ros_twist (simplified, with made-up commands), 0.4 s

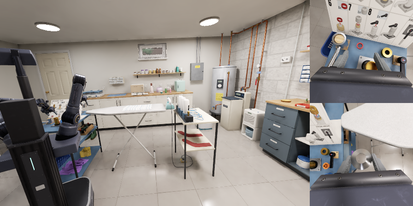R 460 -281 235, 49 -17 -86, -33 -94 0, 57. L 606 83 136, 60 -14 -79, -23 -97 0, 73. Base. Camera -1174 -454 543, 88 -41 -23, -43 -90 -5

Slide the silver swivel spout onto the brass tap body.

right_twist: {linear: {x: 0.000, y: 0.000, z: 0.000}, angular: {x: 0.00, y: 0.00, z: 0.00}}
right_gripper: {position: 0.052}
left_twist: {linear: {x: 0.159, y: 0.121, z: -0.056}, angular: {x: 0.02, y: 0.06, z: 0.26}}
left_gripper: {position: 0.073}
cmd_vel: {linear: {x: 0.000, y: 0.000}, angular: {z: 0.000}}
